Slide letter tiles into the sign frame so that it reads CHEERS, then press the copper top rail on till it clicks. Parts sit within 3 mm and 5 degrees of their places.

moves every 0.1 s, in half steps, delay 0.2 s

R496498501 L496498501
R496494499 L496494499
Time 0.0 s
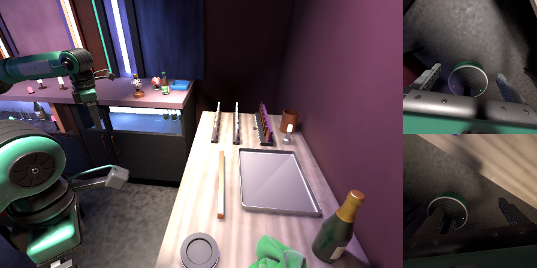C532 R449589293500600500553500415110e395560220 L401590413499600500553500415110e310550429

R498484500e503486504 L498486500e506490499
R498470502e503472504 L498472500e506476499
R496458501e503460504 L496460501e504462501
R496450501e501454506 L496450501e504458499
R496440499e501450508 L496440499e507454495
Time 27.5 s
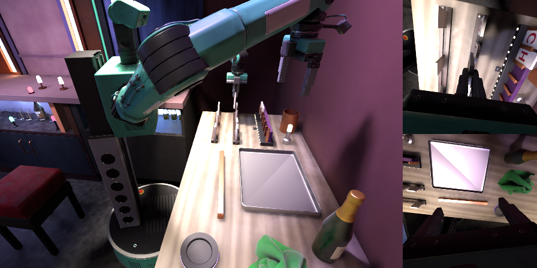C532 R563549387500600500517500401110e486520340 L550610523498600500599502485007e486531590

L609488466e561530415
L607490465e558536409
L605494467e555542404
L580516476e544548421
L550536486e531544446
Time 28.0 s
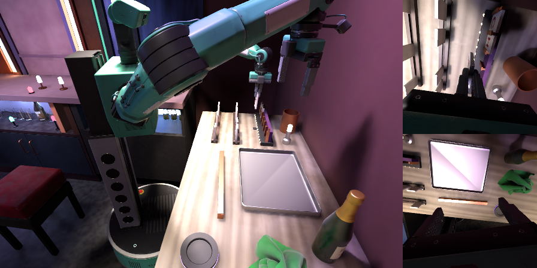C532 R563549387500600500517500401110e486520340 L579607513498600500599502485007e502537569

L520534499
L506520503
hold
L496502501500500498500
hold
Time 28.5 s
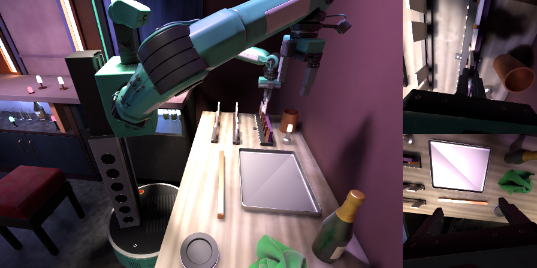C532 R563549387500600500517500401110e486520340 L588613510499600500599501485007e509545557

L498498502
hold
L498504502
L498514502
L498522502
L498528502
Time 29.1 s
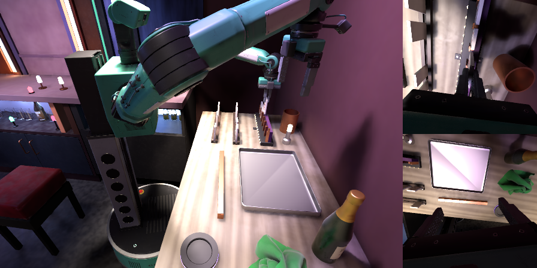C532 R563549387500600500517500401110e486520340 L588614510499600500599501485007e509545558

L498542502
L498556502
L496560501
L498550502
L496534501
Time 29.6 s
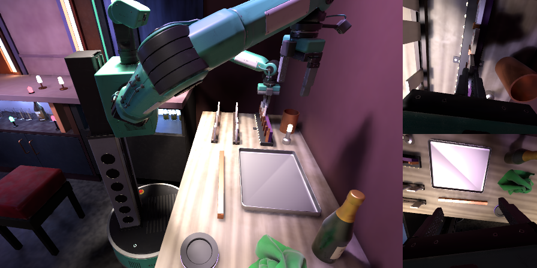C532 R563549387500600500517500401110e486520340 L589624510499600500599501486007e510550558

L496518501
hold
hold
hold
L498502502500500500523
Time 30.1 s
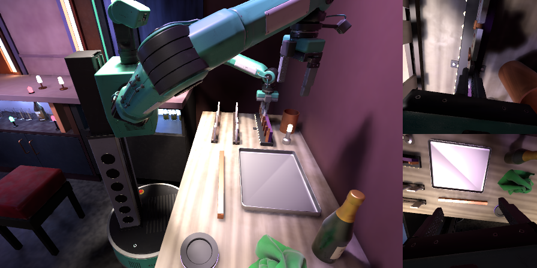C532 R563549387500600500517500401110e486520340 L588632510499600500599501486007e511554558

hold
hold
hold
L496490499
L494466499
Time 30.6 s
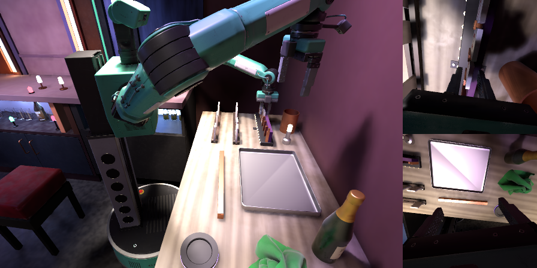C532 R563549387500600500517500401110e486520340 L588633510499600500599501486030e511554558

L488444496
L458452484
L425476470e481458524
L408496464e481460524
L406502462
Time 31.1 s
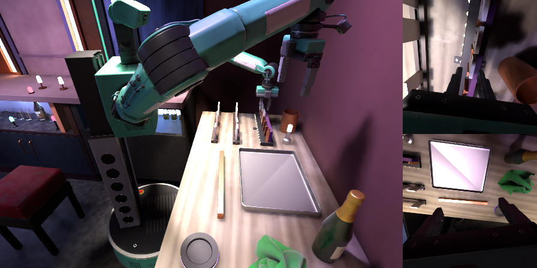C532 R563549387500600500517500401110e486520340 L585624508500600500599500486030e509549560

L404504459
L402506459
L406506462
L410506462e492478499
L431512471e497486494
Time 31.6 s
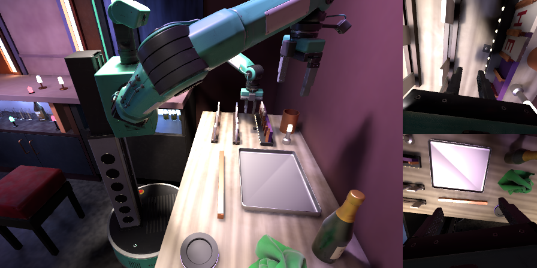C532 R563549387500600500517500401110e486520340 L561625498500600500599500486030e504539566

L456518482
L479516493
hold
hold
hold
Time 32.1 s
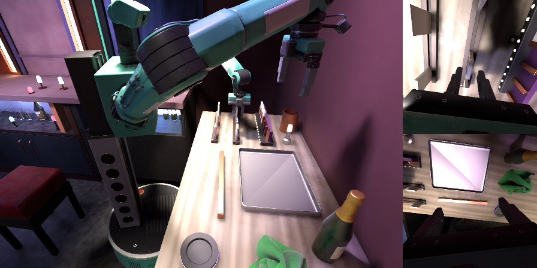C532 R563549387500600500517500401110e486520340 L546628491499600500599501486030e503536565

L496514501500500500496
L496532501500500500488
L498538502
L500528502
L498514502
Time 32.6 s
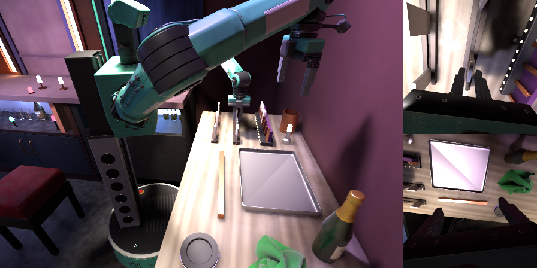C532 R563549387500600500517500401110e486520340 L546632491499600500599501486018e504538565

hold
hold
L498498502500500500489
hold
hold
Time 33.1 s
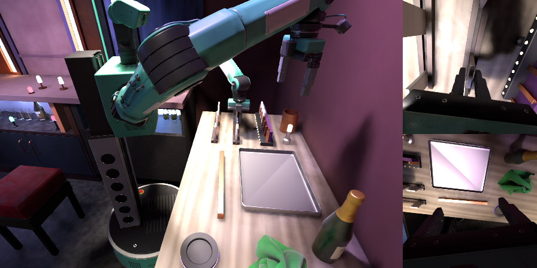C532 R563549387500600500517500401110e486520340 L546636491499600500599501486018e505540565

L498498502498500500497
hold
hold
L498494502
L498474502
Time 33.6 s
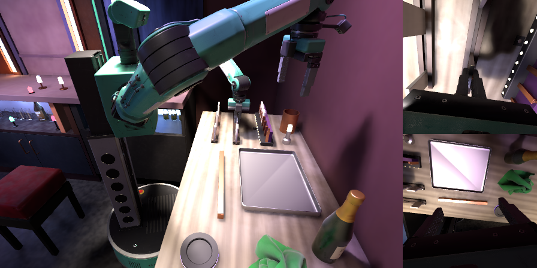C532 R563549387500600500517500401110e486520340 L546636491499600499599501486007e505540565

L500446502
L512418504e486466500
L528404506e486466496
L553408509e494476487
L575426512
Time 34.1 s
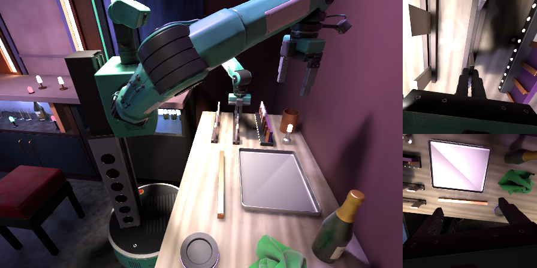C532 R563549387500600500517500401110e486520340 L547626492499600499599501486007e503536566

L595448514
L605466516
L607478516
L603484515
L577508512
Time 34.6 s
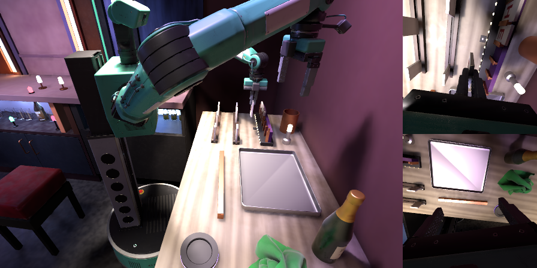C532 R563549387500600500517500401110e486520340 L568609494499600499599501485007e504535560

L547532508
L522534505
L506518503
L498506502
hold
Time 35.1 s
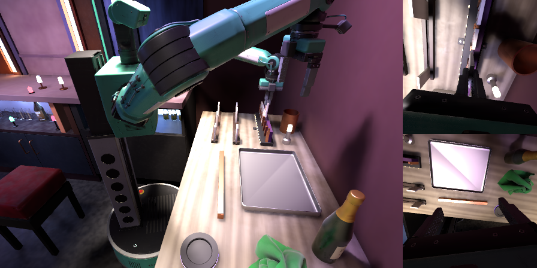C532 R563549387500600500517500401110e486520340 L586612497498600499599501486007e510545550

hold
hold
L498506502
L500514502
L498522502
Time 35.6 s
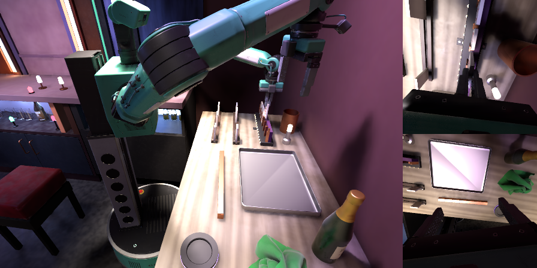C532 R563549387500600500517500401110e486520340 L586613496499600499599501485007e511545550

L498530502
L496544501e507520491
L498556502
L498556502
L496550501
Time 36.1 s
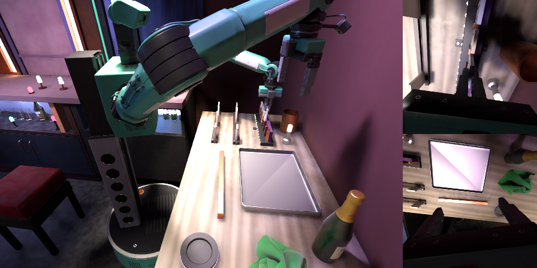C532 R563549387500600500517500401110e486520340 L586622496499600499599501485007e511548550

L496534501
L496518501
L498506502
hold
hold
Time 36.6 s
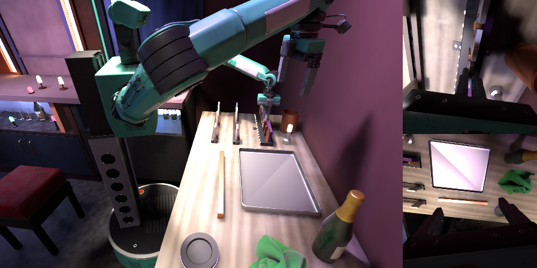C532 R563549387500600500517500401110e486520340 L586632496499600499599501486007e513554550

hold
L498502502500500500523
hold
hold
hold
L493478505
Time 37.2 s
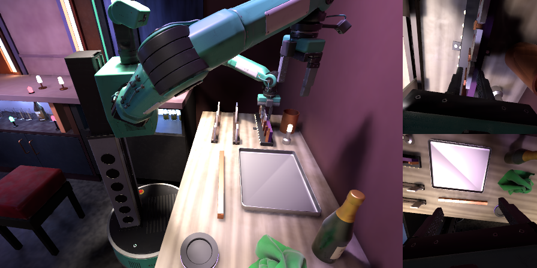C532 R563549387500600500517500401110e486520340 L586632496499600500599501486030e513554549

L489446509
L468438526
L439462553
L416492574
L409502581e455466599
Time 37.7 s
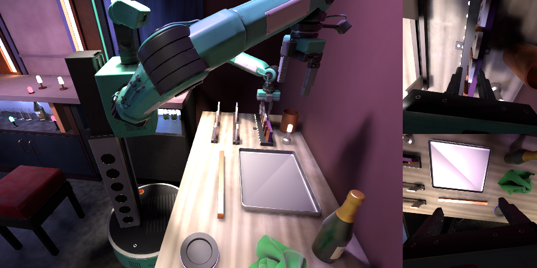C532 R563549387500600500517500401110e486520340 L584625498499600500599501486030e511548554

L407504581
L409502577
L407504579
L407502581
L407504581e431488582
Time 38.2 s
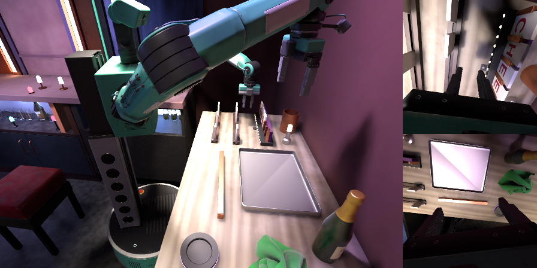C532 R563549387500600500517500401110e486520340 L562624518500600500599500485030e498539580

L407504579e428490575
L407504579e424498575
L409502577e419520582
L421508568e428538575
L441518551e449536552
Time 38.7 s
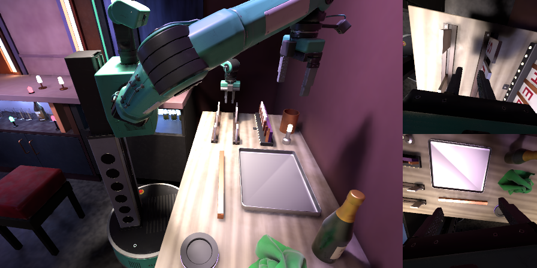C532 R563549387500600500517500401110e486520340 L538625538500600499599500485030e478536602

L466518530
hold
hold
hold
hold
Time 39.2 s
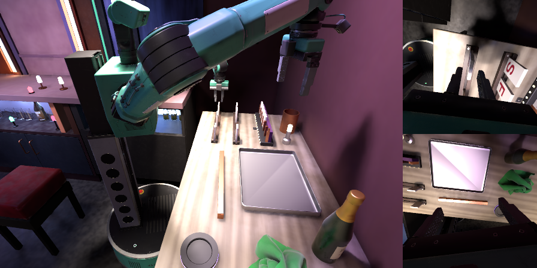C532 R563549387500600500517500401110e486520340 L525628549500600499599500485030e466543614

L498516502500500500496
L498534500500500500488
L500536500
L500528500e512524502
L498514500e505522505
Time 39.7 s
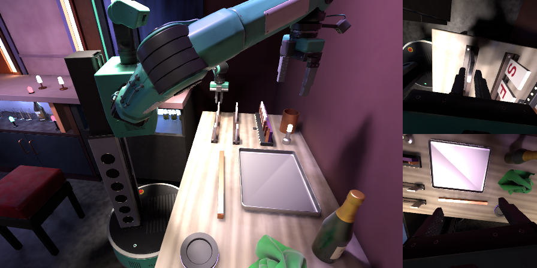C532 R563549387500600500517500401110e486520340 L525631549499600500599501485018e467544614

Le504510501
hold
L498498500500500500489
hold
hold
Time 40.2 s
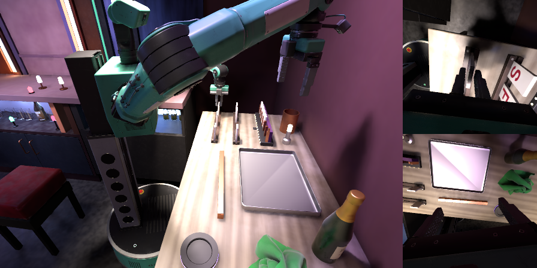C532 R563549387500600500517500401110e486520340 L526635549499600500599501486018e468547614

L498498502500500500497
hold
hold
L498494500
L498474500
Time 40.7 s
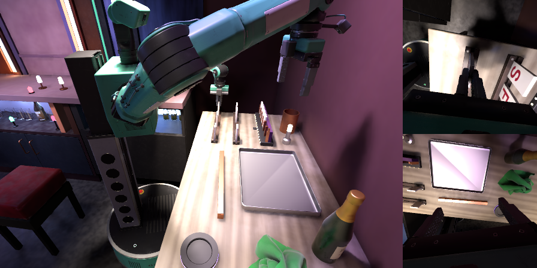C532 R563549387500600500517500401110e486520340 L526635549499600500599501486007e468547614

L501446496
L510420485
L522406471e513458475
L541414451e536454456
L557430435e558462441
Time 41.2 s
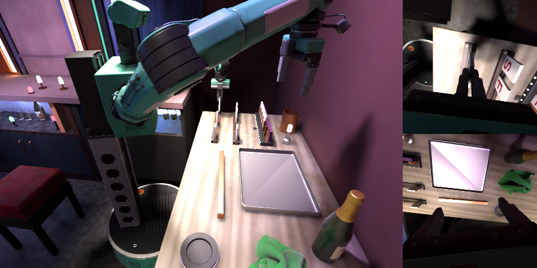C532 R563549387500600500517500401110e486520340 L527623547499600500599501485007e467544614

L566454424e572474429
L571470416e577482421
L572482414e575492417
L572484414e574498413
L573486415e570504410
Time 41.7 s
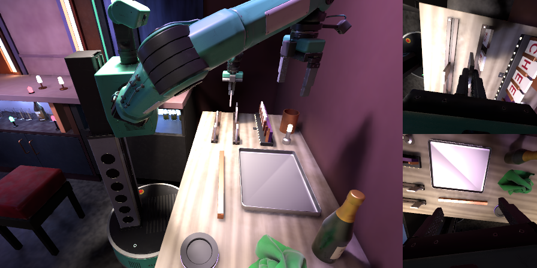C532 R563549387500600500517500401110e486520340 L544610528498600500599502485007e481534598

L573486417e564508409
L573488415e561512403
L571488416e553514402
L571486416
L573486417
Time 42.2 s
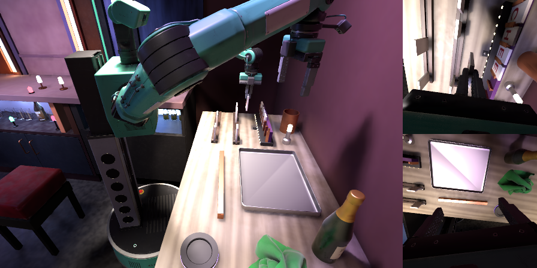C532 R563549387500600500517500401110e486520340 L563606506498600500599502486007e498535575

L573490417
L568500424
L545528449
L521552477501500496500
L506544497
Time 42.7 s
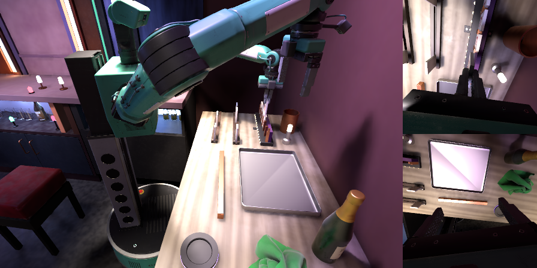C532 R563549387500600500517500401110e486520340 L582605484498600500599502485007e510542546

L500522502
hold
L498502502
hold
hold
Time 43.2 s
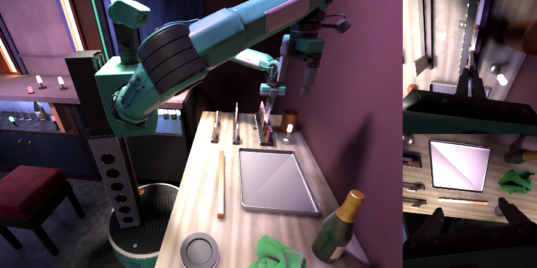C532 R563549387500600500517500401110e486520340 L584613483499600500599501486007e512547542

hold
hold
L496496503
hold
hold
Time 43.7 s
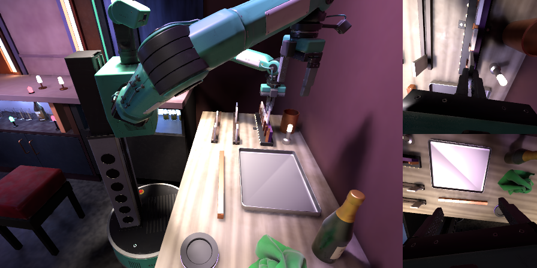C532 R563549387500600500517500401110e486520340 L584614483499600500599501486007e512547542

hold
L498506502
L498514502
L498522502
L498528502
L498542502
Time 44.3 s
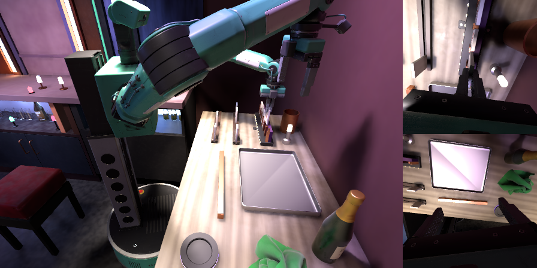C532 R563549387500600500517500401110e486520340 L584616483499600500599501486007e513548542

L496556501
L496558501e507530491
L496550499
L496534499
L496518501
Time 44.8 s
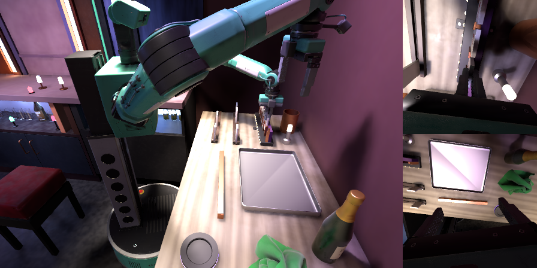C532 R563549387500600500517500401110e486520340 L584628483499600500599501486007e514554542

hold
L496502501
hold
hold
L496502501500500500523
hold
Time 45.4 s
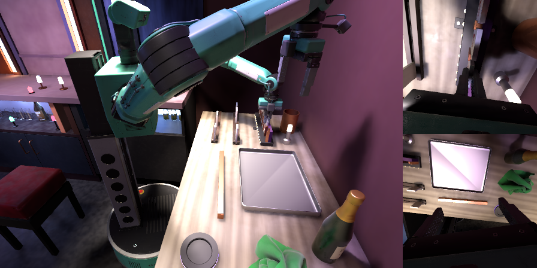C532 R563549387500600500517500401110e486520340 L584632483500600500599500486007e514556542

hold
hold
L498480504
L495452505
L487444526
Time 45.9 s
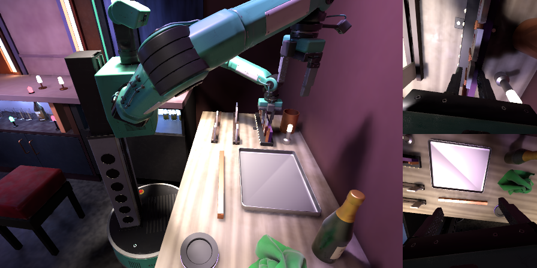C532 R563549387500600500517500401110e486520340 L584632483500600500599500486030e514556542

L468460558
L457484587
L453498599
L453504599500500502500e470484591
L454504595e465484586
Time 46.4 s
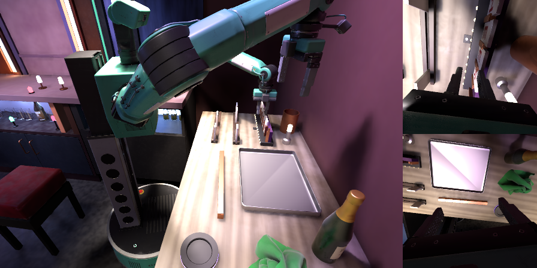C532 R563549387500600500517500401110e486520340 L578623495500600500599500485030e511548554

L452502593e461488584
L452502595e459494581
L451502597e455496581
L453502597e452498576
L454504595e450502572
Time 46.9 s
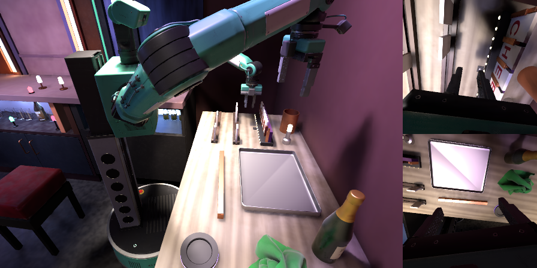C532 R563549387500600500517500401110e486520340 L566625520500600500599500485030e500544578

L454504593e449506570
L460508579e456508557
L471516557e471510537
L484516530
L493508511
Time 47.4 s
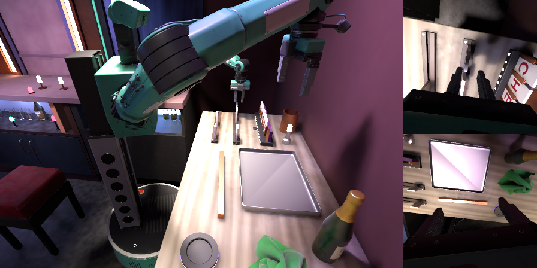C532 R563549387500600500517500401110e486520340 L555626542500600500599500485030e486544598

hold
hold
L498498502
hold
hold
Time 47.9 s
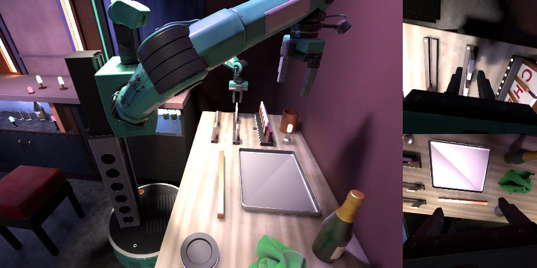C532 R563549387500600500517500401110e486520340 L554628545499600500599501485030e484545600

L500500500
hold
hold
hold
L496516499498500500496
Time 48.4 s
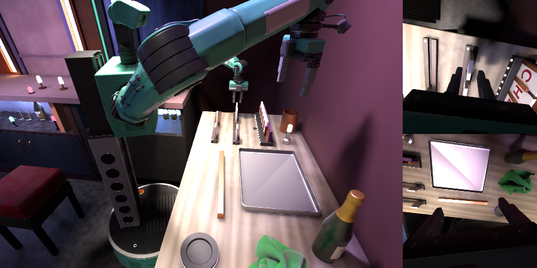C532 R563549387500600500517500401110e486520340 L554628545499600500599501485030e485545600

L496532499498500500488
L498536502
L500526500
L498514500
hold
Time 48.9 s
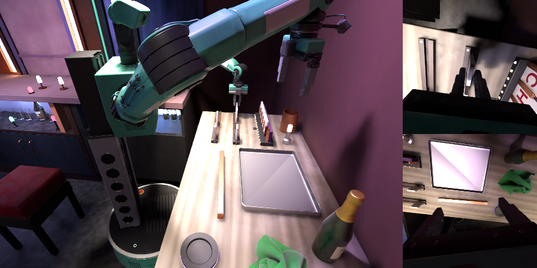C532 R563549387500600500517500401110e486520340 L554634545499600499599501486018e485548600

hold
L498498502500500500489
hold
hold
L498498500500500500497
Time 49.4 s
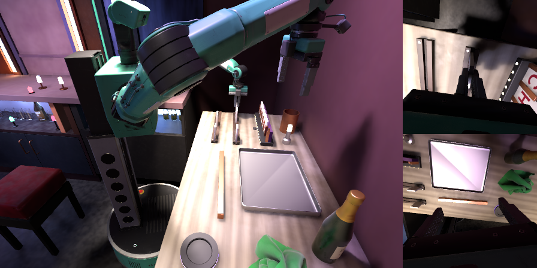C532 R563549387500600500517500401110e486520340 L554636545499600499599501485007e486549600

hold
hold
R496500501500502500497 L498494502
R487508504500510500500e505512493 L498474502
R479518505500518500494e504524484 L498450500
R469530508500528500500e497526479 L499422496
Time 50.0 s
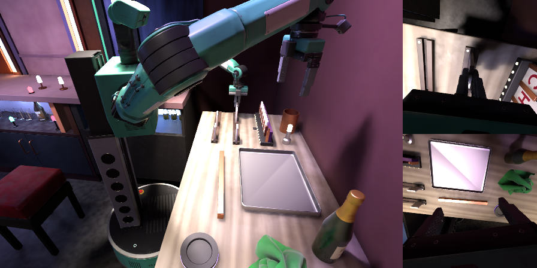C532 R563549387500600500516500401107e486520340 L554635544499600499599501485007e486549600

R463538509500536500495 L499404490
R460540511500538500500 L508398473e501456478
R460542511500538500495 L516410452e517458460
R462542511500538500500e493530479 L525434429e536470442
R462542511500540500495e497534479 L532460411500500500500e547484431
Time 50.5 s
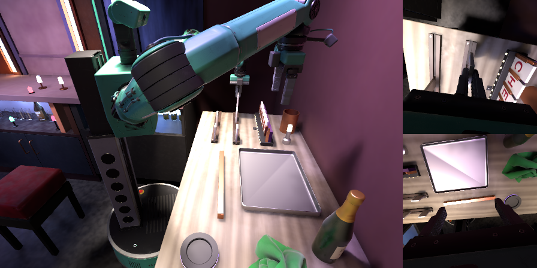C532 R556557389500600500490500400096e483526334 L555616542499600499599501485007e484540599

R462542511500540500500 L535480402e554492422
R462542511500538500494 L535490398e555500416
R460540513500538500500e496532481 L533496399e553506414
R458540513500540500495e498538482 L533500399e550510412
R460540513502540500500 L535498400e546512407
